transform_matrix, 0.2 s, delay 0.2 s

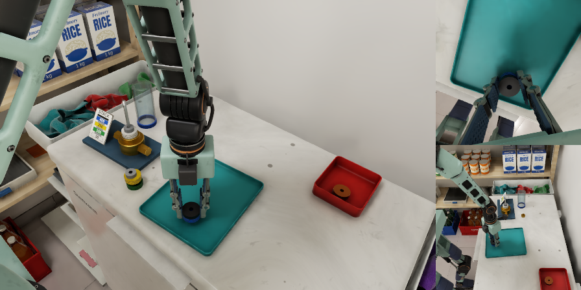R 399 46 42, 0 -1 -100, 69 -73 1, 36. Base. Camera 97 -269 605, 58 48 -66, 65 -76 3
matrix: 0.725 0.689 0.003 0.399 0.689 -0.725 -0.007 0.046 -0.002 0.007 -1.000 0.042; gripper: 0.036
base: 0.000 0.000 0.000

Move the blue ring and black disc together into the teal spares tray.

matrix: 0.720 0.694 -0.001 0.398 0.694 -0.720 -0.013 0.045 -0.010 0.009 -1.000 0.024; gripper: 0.026
